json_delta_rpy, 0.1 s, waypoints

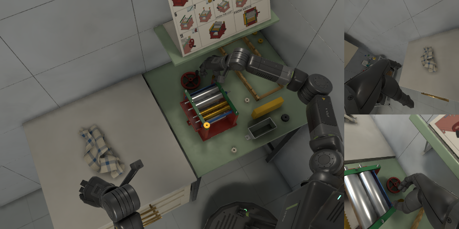R 524 -504 148, 0 1 -100, 99 -12 0, 35, tips 19 21 125, 24 71 125, 7 71 125, -10 40 66, -22 38 59. L 595 153 387, 0 0 -100, -100 0 0, 96, tips 15 12 123, 21 -106 124, 4 -106 125, -13 -107 122, -28 -104 102. Base. Camera 311 200 1329, 22 -36 -91, -89 -45 -3

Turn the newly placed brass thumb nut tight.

{"right": {"position": {"x": 10.0, "y": -4.3, "z": -0.9}, "rotation": {"roll": -0.1, "pitch": -0.1, "yaw": -0.1}, "grip": 0.25, "thumb": {"thumb_x": -2.0, "thumb_y": 11.0, "thumb_z": -2.0}, "index": {"index_x": -0.1, "index_y": -0.6, "index_z": 0.0}, "middle": {"middle_x": 0.0, "middle_y": 0.4, "middle_z": -0.1}, "ring": {"ring_x": 0.0, "ring_y": 0.0, "ring_z": 0.1}, "little": {"little_x": 0.2, "little_y": 0.0, "little_z": 0.1}}, "left": {"position": {"x": 0.6, "y": -1.1, "z": 0.0}}, "base": {"forward": 0.1, "left": 0.1, "turn_left": 0.0}}
